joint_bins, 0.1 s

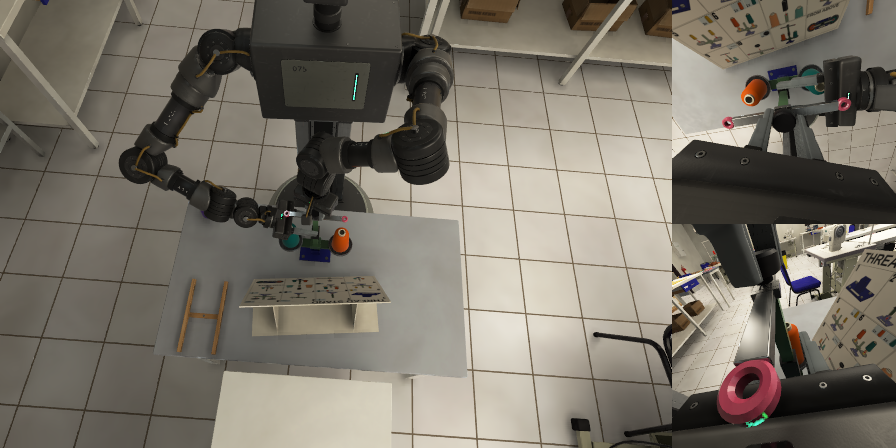R joints 42 43 -85 113 -12 7 -138, 378 -20 234, 5 96 -28, 100 -6 0, 42. L joints 110 -7 -112 114 -60 9 2, 379 -16 328, 0 0 -100, -46 -89 0, 30. Torso joints 843. Base. Camera 871 -4 1388, -40 4 -92, -1 100 5

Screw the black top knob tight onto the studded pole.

128 128 128 128 128 128 128 10 130 127 126 128 131 129 87 55 128 128 128 128
